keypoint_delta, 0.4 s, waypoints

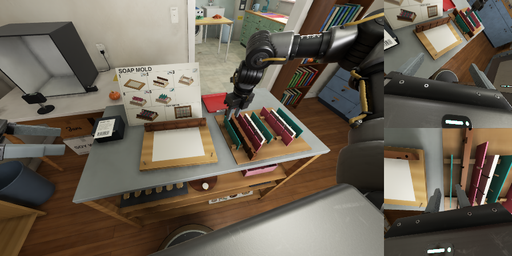R 187 423 464, -5 100 5, 90 2 43, 36. L -315 249 190, 65 63 43, 71 -29 -64, 110. Base. Camera 560, 0 74 67, 100 0 0

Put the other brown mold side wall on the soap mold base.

R544522500507502500516500475 L500500500500500500500500500 B500500500
